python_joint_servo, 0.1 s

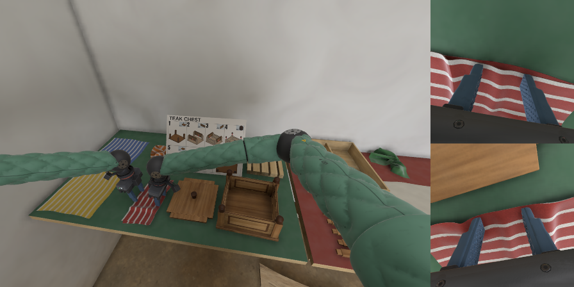R joints 75 14 -101 95 71 -69 15, 690 174 23, 5 13 -99, -94 34 0, 48. L joints 86 51 -114 103 88 -60 -59, 727 281 24, -5 -13 -99, 94 -33 0, 48. Torso joints 749. Camera 152 -6 723, 79 -10 -60, -13 -99 0
right.servo_j([1.310, 0.240, -1.757, 1.654, 1.246, -1.211, 0.260])
right.gripper.move(0.048)
left.servo_j([1.507, 0.898, -1.993, 1.792, 1.538, -1.042, -1.031])
left.gripper.move(0.048)
torso.move(0.749)

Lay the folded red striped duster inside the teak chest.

right.servo_j([1.310, 0.243, -1.757, 1.656, 1.245, -1.211, 0.260])
left.servo_j([1.506, 0.900, -1.993, 1.790, 1.538, -1.042, -1.035])
